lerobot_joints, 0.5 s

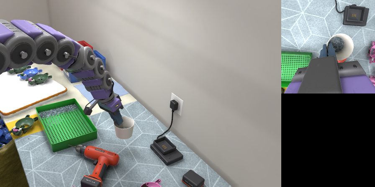R joints -48 24 23 13 -37 12 32, 704 150 133, 34 -15 -93, -9 -99 12, 7. Torso joints 94. Base. Camera 52 -476 797, 68 53 -51, 64 -77 4
{"j1.pos": -47.8, "j2.pos": 24.1, "j3.pos": 23.0, "j4.pos": 12.7, "j5.pos": -37.5, "j6.pos": 12.2, "j7.pos": 32.2, "grip.pos": 8, "t1.pos": 94.5, "forward.pos": 0.0, "left.pos": 0.0, "turn_left.pos": 0.0}

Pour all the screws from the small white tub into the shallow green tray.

{"j1.pos": -52.8, "j2.pos": 26.0, "j3.pos": 18.0, "j4.pos": 8.7, "j5.pos": -23.0, "j6.pos": 18.1, "j7.pos": 44.1, "grip.pos": 0, "t1.pos": 94.4, "forward.pos": -0.1, "left.pos": 0.2, "turn_left.pos": 0.0}
